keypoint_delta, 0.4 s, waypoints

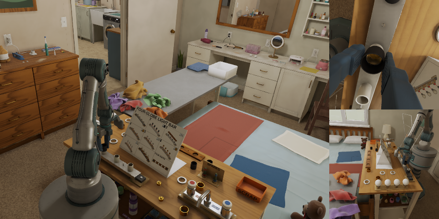R -290 984 1344, 0 100 0, 62 0 79, 36. Base. Camera 1863, 3 46 89, 100 -7 0

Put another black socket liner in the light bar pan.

R500520500504500504497500495 B500500500
